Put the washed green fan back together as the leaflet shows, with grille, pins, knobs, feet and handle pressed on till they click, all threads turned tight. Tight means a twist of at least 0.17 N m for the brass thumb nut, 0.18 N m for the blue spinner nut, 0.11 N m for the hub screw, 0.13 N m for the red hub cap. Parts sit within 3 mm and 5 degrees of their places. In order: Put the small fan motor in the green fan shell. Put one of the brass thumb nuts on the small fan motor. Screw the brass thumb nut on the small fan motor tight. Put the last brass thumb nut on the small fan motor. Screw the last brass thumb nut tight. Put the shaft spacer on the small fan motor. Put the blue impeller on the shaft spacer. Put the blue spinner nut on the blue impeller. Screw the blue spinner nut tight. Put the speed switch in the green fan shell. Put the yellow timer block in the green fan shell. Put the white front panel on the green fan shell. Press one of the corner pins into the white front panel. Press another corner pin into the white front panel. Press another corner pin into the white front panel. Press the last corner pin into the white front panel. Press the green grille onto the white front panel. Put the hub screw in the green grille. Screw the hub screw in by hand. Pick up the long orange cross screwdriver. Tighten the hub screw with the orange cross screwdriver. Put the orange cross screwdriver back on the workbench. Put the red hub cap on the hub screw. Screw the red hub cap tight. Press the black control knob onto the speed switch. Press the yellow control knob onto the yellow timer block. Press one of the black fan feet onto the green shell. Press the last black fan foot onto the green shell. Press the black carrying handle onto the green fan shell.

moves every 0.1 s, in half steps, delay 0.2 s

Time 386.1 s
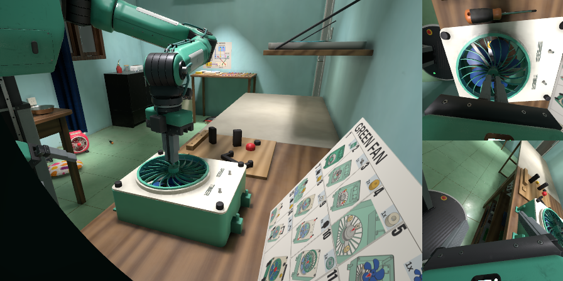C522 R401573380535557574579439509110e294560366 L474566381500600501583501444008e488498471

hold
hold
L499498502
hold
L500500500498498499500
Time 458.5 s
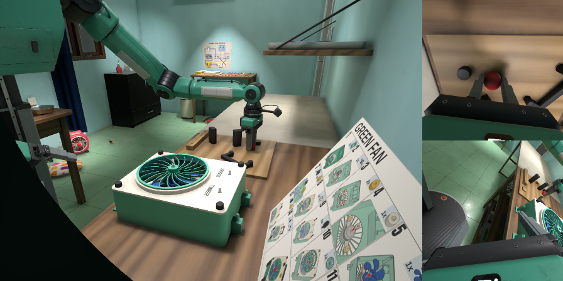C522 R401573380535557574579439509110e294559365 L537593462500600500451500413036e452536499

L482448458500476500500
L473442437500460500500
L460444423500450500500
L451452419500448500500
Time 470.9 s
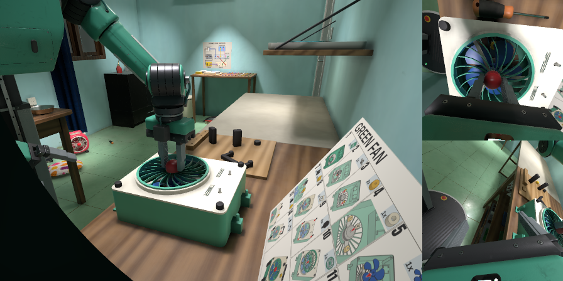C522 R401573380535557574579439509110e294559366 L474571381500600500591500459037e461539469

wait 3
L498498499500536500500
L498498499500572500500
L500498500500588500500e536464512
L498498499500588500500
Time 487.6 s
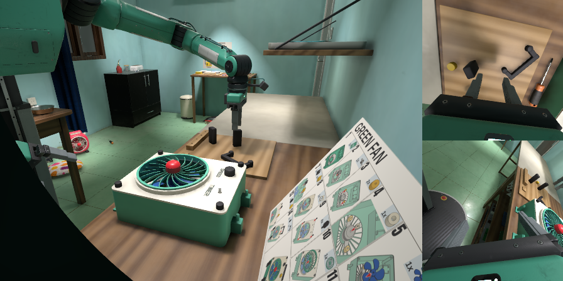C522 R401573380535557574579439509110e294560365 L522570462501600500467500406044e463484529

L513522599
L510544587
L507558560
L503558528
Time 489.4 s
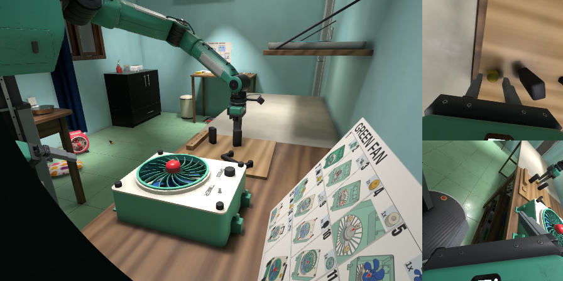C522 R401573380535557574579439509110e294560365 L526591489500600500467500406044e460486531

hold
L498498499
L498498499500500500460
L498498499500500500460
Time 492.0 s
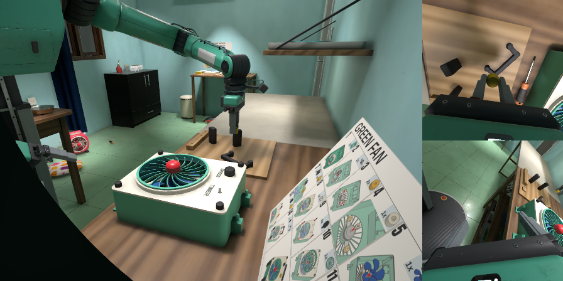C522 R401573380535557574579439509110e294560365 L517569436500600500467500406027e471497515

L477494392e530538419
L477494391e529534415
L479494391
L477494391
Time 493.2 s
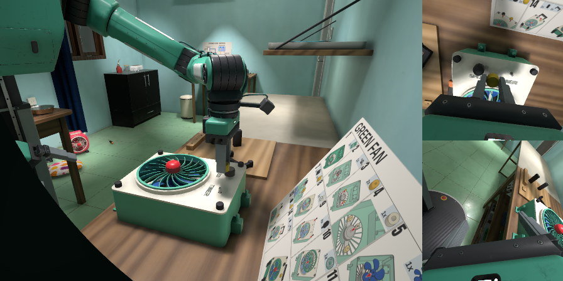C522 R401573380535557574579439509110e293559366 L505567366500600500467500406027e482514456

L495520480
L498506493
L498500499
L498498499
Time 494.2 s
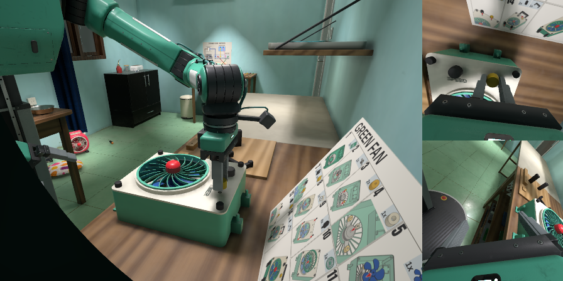C522 R401573380535557574579439509110e293560366 L504571359501600500467500406027e480516450

L498508501
L499510502
L500510500
L498508499
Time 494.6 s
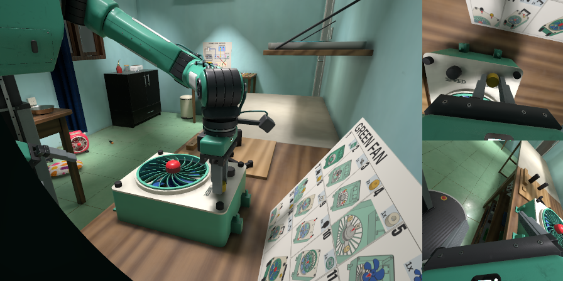C522 R401573380535557574579439509110e293560366 L503573360500600501467501406027e480517449

L498508501
L498508501
L500512500
L500516500
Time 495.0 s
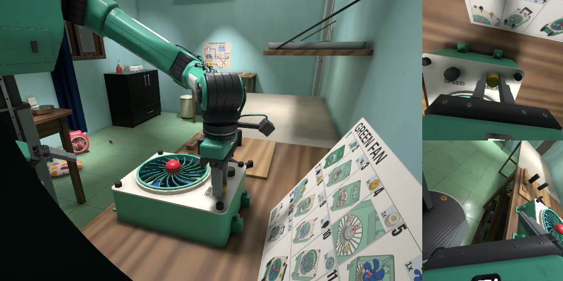C522 R400573380535557574579439509110e293559366 L503574360500600500467500406027e479517449

L500518500
hold
L500500500
hold
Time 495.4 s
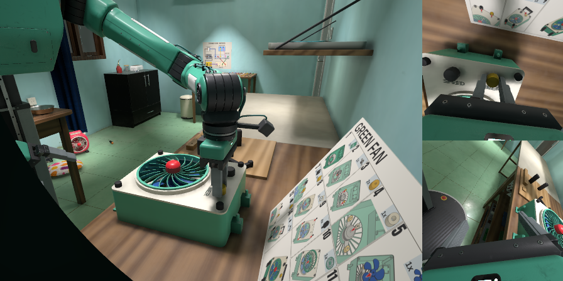C522 R400573380535557574579439509110e294560365 L503575360500600500467500406027e479517449

hold
hold
hold
hold
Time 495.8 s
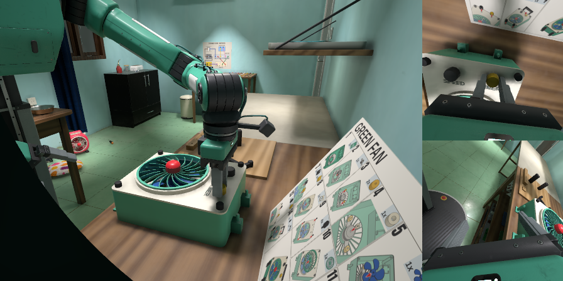C522 R401573380535557574579439509110e294560366 L503575360500600501467501406027e479517449

L498498499500500500500
hold
hold
hold
hold
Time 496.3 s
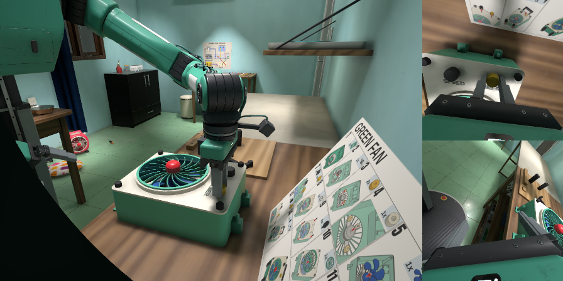C522 R401573380535557574579439509110e294560366 L503575360500600501467501406027e479517449

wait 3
L498498501500500500510
hold
hold
L500486500
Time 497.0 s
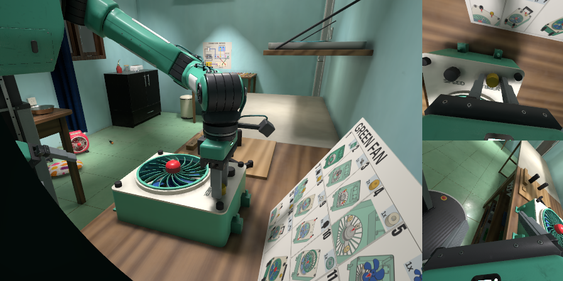C522 R401573380535557574579439509110e293560366 L503575360500600501467501406037e479517449

L499468502498500499513
L498454522498496499500
L498450555500492500500
L496462586500488500500
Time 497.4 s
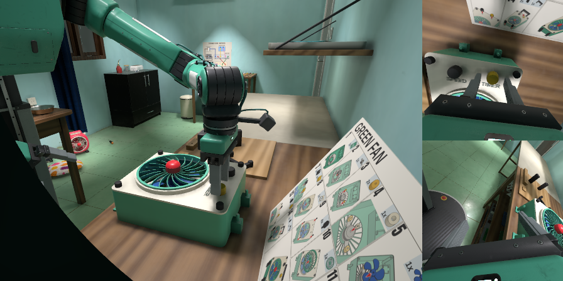C522 R401573380535557575579439509110e293560366 L503569361500600500468500405050e480516451

L496484602500482500500
L494500608500478500500
L496504609500476500500
L494504608500476500500e485484604
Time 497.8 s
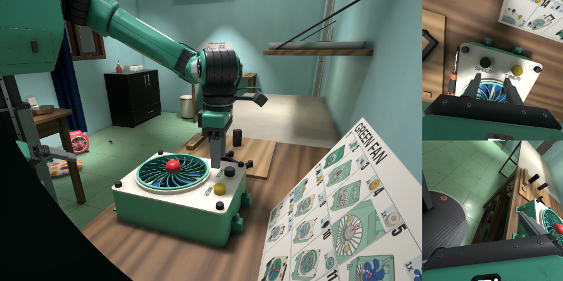C522 R401573380535557575579439509110e293560366 L503565381500600500480500402050e480515471

L494504608499478502500
L496504609499478502500
L494504608502476501500
L494504608502476501500
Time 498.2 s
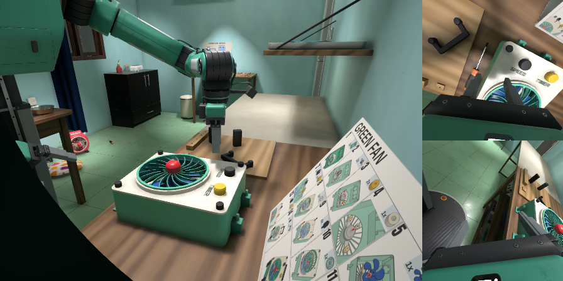C522 R401573380535557574579439509110e293559366 L502566407500600499499499400050e476511494

L494504608500476500500
L494504608500478500500
L494504608500478500500
L494504608500476500500
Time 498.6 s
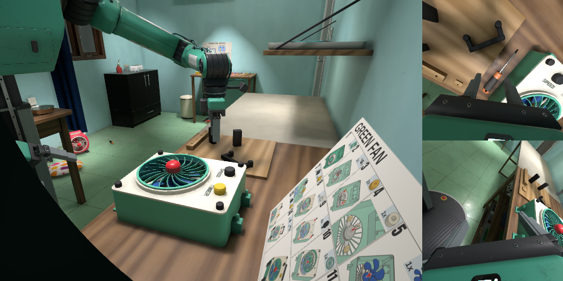C522 R401573380535557574579439509110e294559366 L501567428500600500514499401050e468502514

L494504608500476500500
L494502608502478501500
L495502606500478500500
L495504606500476500500
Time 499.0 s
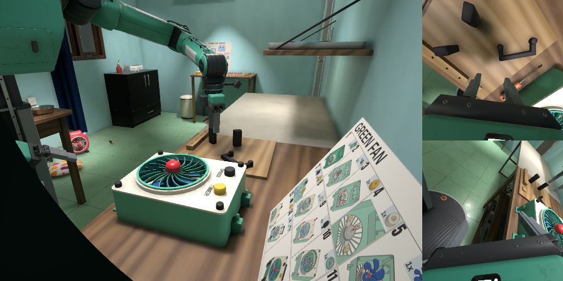C522 R401573380535557574579439509110e294559365 L500568451500600500531500405050e461485531

L496504609500476500500
L496508592500480500500
L496512569500486500500
L496510540500492500500
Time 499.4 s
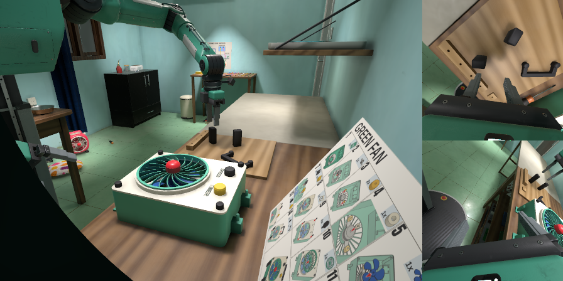C522 R401573380535557574579439509110e294559365 L500570473501600499547499412050e455465538

L497504518
L498500506
hold
hold
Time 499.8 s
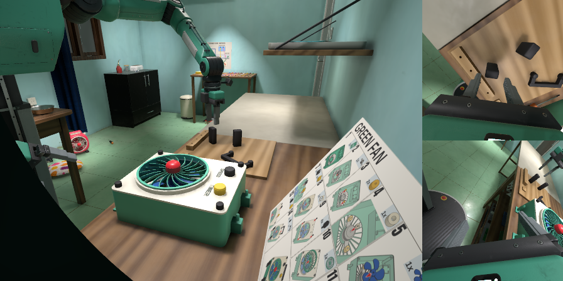C522 R401573380535557574579439509110e294559365 L499572479501600499550499413050e454461539

L496500499
L496510499
L494522498502500501500
L496536499
L496544499
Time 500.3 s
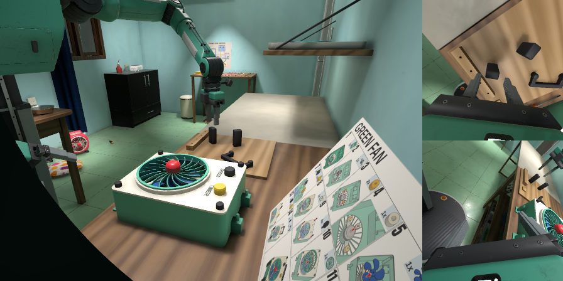C522 R401573380535557574579439509110e294559365 L499573479501600500550499413050e454464539

L498540499
L498526499
L498510501
L496502499
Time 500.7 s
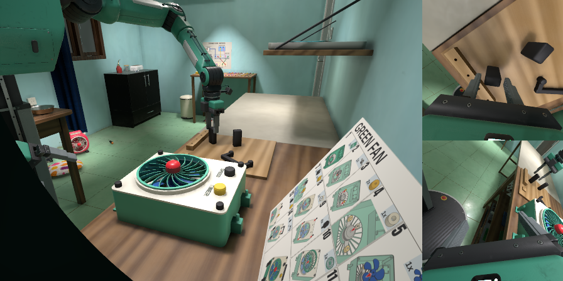C522 R401573380535557574579439509110e294559365 L499583479500600500550500413050e455470538

hold
L498498499500500500460
L498496499500500500460
L498496499500500500463
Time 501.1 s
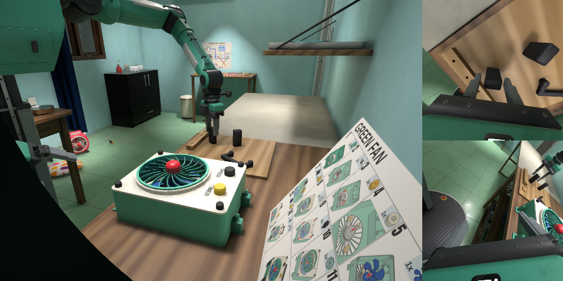C522 R401573380535557574579439509110e294559365 L499583479500600500550500413037e455471537

hold
hold
hold
L496480499
L489462493500502500500
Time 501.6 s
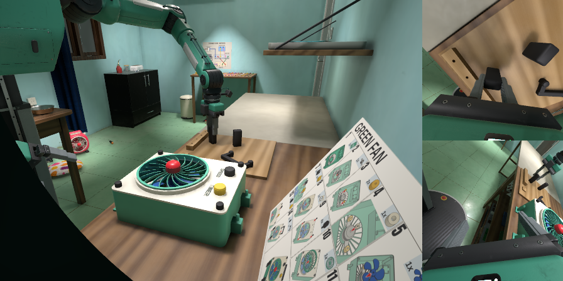C522 R401573380535557574579439509110e294559365 L499583479500600500550500413033e455471537

L465454476500508500500
L439458459500516500500
L423472446500522500500
L416484442500526500500
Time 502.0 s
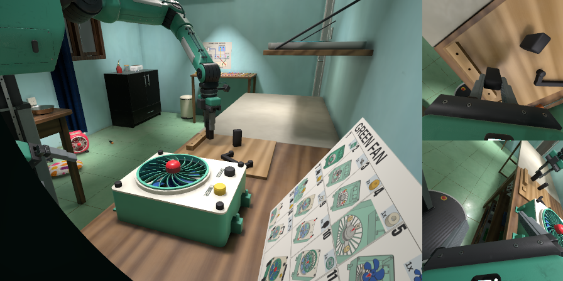C522 R401573380535557574579439509110e294559365 L492575474500600500544500410033e454465538

L413492439500528500500
L413492439500528500500
L413492438500528500500
L414490436500530500500
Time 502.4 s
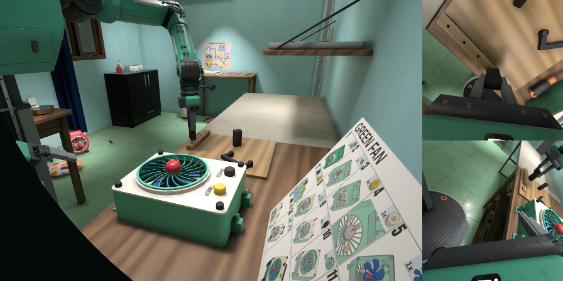C522 R401573380535557574579439509110e294559365 L475573462501600500526500403033e455469538

L422490428500530500500
L435490418500528500500e520592464
L451490410500528500500e524604448
L464490401500528500500
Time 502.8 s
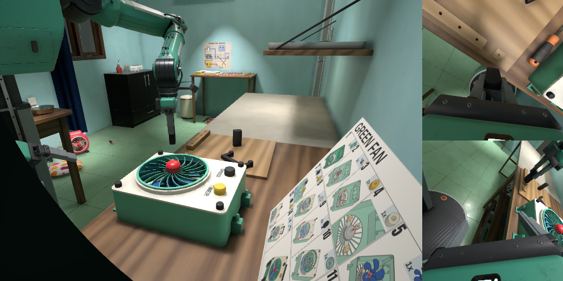C522 R401573380535557574579439509110e294560365 L459571446501600500504500400033e458485533

L471490397499528502500
L473490398500528500500
L475492398500528500500
L476496403498528499500
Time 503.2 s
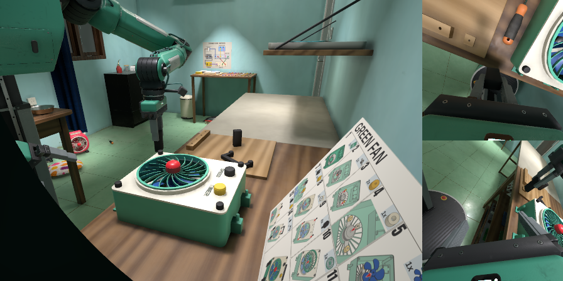C522 R401573380535557574579439509110e294560365 L453569425500600500483500401033e463509516

L482508427498520499500
L489520458500512500500
L494516482
L496506493
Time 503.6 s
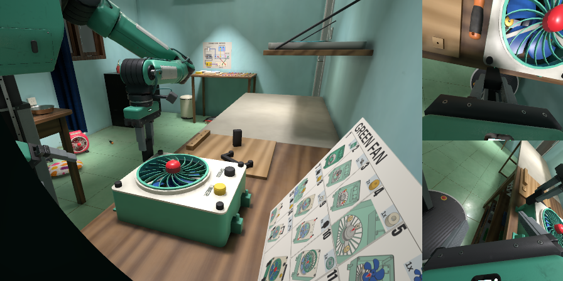C522 R401573380535557574579439509110e294560365 L449571409500600500468500405033e466521500

L497500497498500499500
hold
hold
L498500499
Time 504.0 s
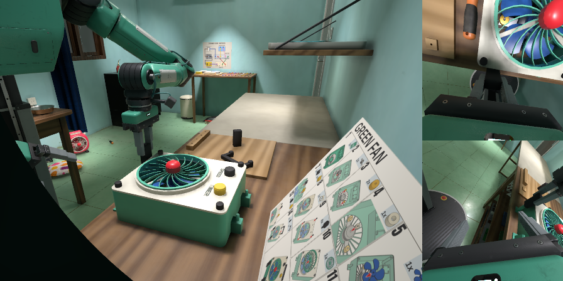C522 R401573380535557574579439509110e294560366 L449572408500600499468499405033e465522499

L502502499502500501500
L505502497504500501500
L505502497
L502506499
L500510500
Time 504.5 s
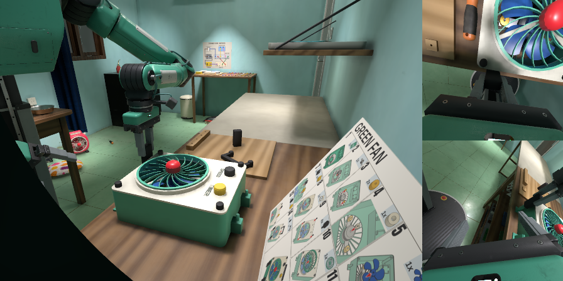C522 R401573380535557574579439509110e294560365 L450573408499600501468501405033e466523498

L498510501
L498510501
L498510499
L498510499
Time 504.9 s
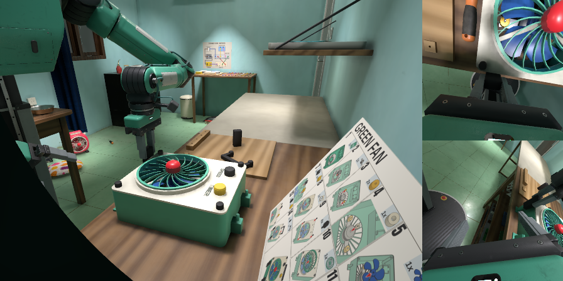C522 R401573380535557574579439509110e294560365 L450575408499600501468501405033e465523499

L498510499
L498510499
L498510499
L498510499
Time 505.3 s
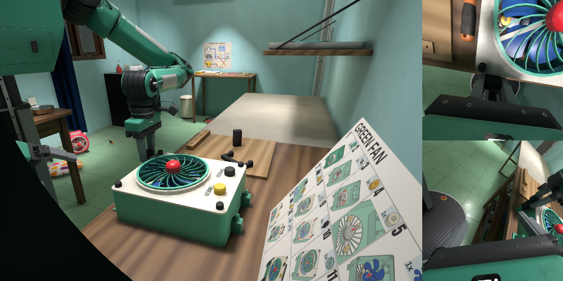C522 R401573380535557574579439509110e294560365 L450578408499600501468501405033e464524499

L498510499
L498508499
L498508499
L498510499
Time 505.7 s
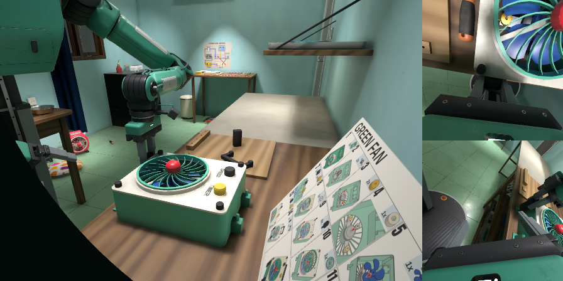C522 R401573380535557574579439509110e294560365 L450580408499600501468501405033e464525499

L498510499
L498510499
L498510499
L498510499
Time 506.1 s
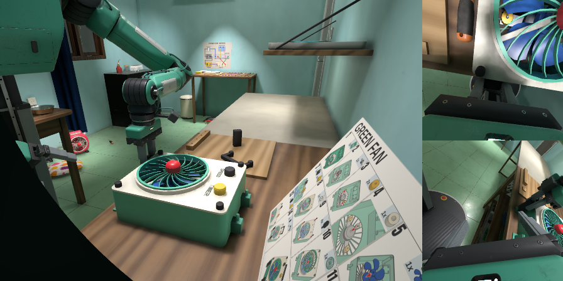C522 R401573380535557574579439509110e294560365 L450583408499600501468501405033e463525499

L498510499
L499510502
L499514502
L499518502
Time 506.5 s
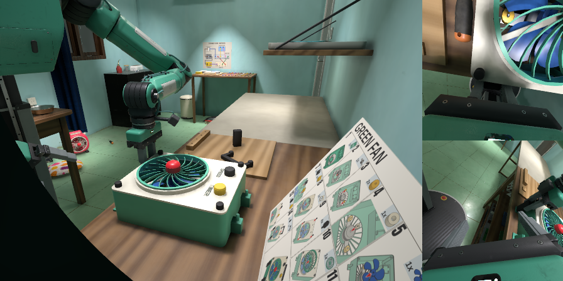C522 R401573380535557574579439509110e294560365 L450585408499600501468501405033e463526499

L500520500502500499500
L500520500
L500500500500500500500
hold
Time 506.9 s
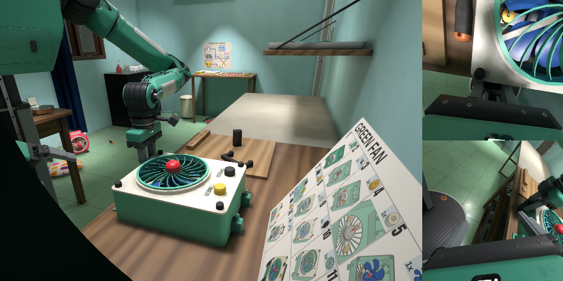C522 R400573380535557574579439509110e294560365 L450585408500600501468501405033e463526499

hold
hold
hold
hold
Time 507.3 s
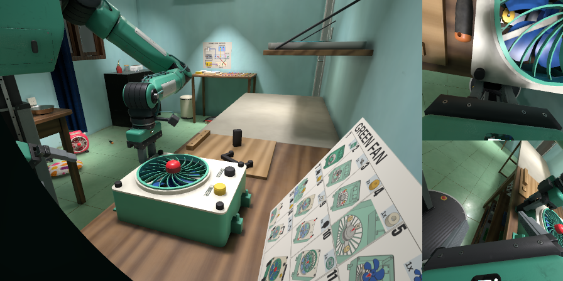C522 R401573380535557574579439509110e294560365 L450585408500600501468501405033e463526499

L498498499
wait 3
L498498499500500500510
hold
hold
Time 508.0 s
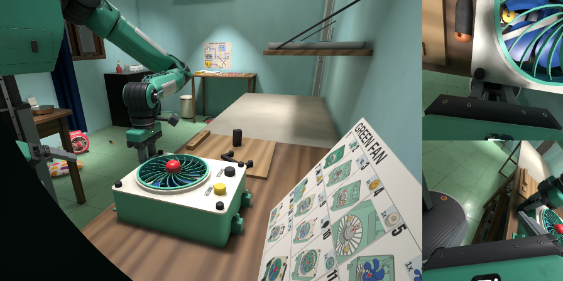C522 R401573380535557574579439509110e294560365 L450585408500600501468501405039e463526499

hold
L498496499
L498480499
L500460500502500501500
L503432505
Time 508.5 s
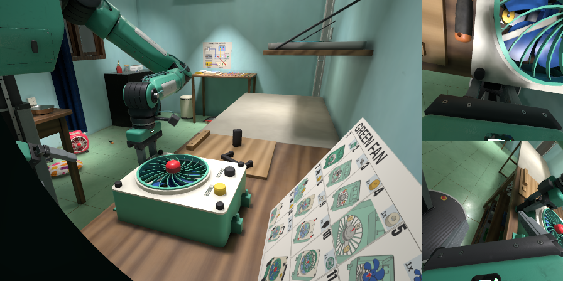C522 R401573380535557574579439509110e294560365 L450583408500600501468501405043e463525499

L511416511500500500507
L533426532
L557450550
L572478565
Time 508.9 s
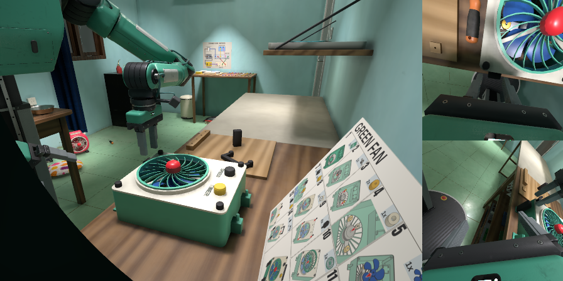C522 R401573380535557575579439509110e294560365 L454568411500600501468501405050e467519502

L579496569
L579504569
L579504569
L579502569
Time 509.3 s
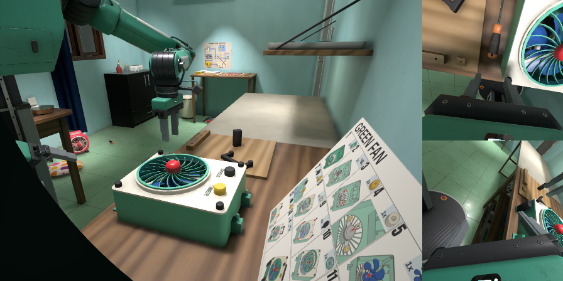C522 R401573380535557574579439509110e294560365 L471566425499600501468501405050e466504517

L579502569501504498500
L579502569501518498500
L581502569501536498500
L579502569501554498500
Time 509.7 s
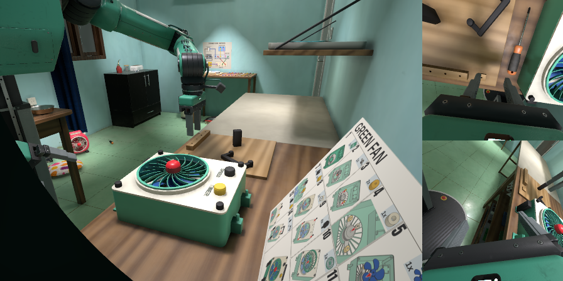C522 R401573380535557574579439509110e294560365 L490567442500600501459501409050e463492526

L577502568501568498500
L580502567500572500500
L580502567500574500500
L579502569499574498500
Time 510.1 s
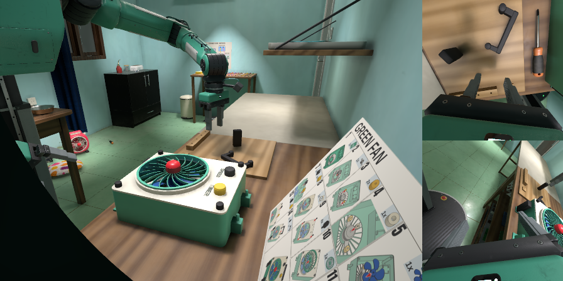C522 R401573380535557574579439509110e294560365 L508568457500600501421500439050e461484530

L574504565499570498500
L558508553501556498500
L540512536501540498500
L520510518501522498500
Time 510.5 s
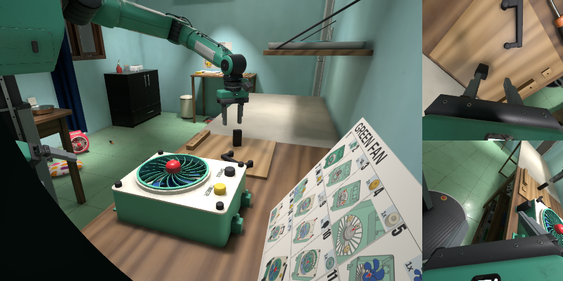C522 R401573380535557574579439509110e294560365 L521570468500600500403500477050e461482531

L506504508
L499498502
hold
hold
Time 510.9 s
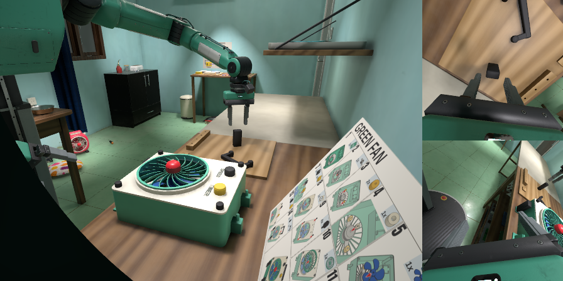C522 R401573380535557574579439509110e294560365 L524571471501600500401501486050e461483531

hold
L496510499500498500500
L496524499
L496540499501496502500
L498546499e508524486
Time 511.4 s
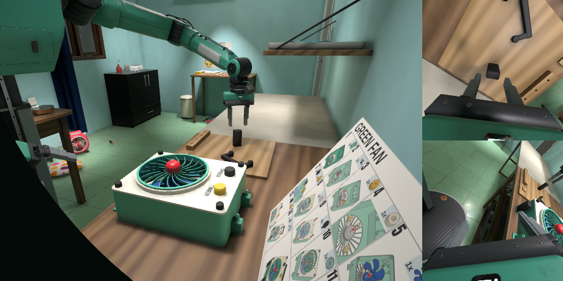C522 R401573380535557574579439509110e294560365 L524574471501600500401501485050e461484530

L498540499500498500500
L498526499
L496512499
hold
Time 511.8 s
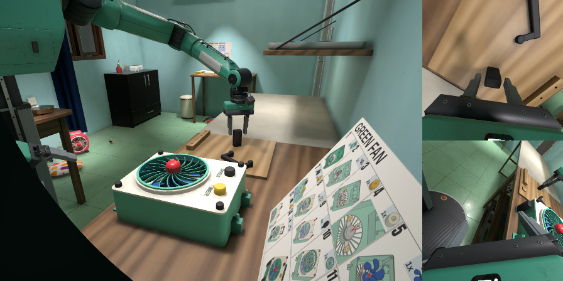C522 R401573380535557574579439509110e294560365 L524583471500600500401500483050e462488528

hold
L498498499500500500460
L498498499500500500460
L498498499500500500460
L498496499500500500466
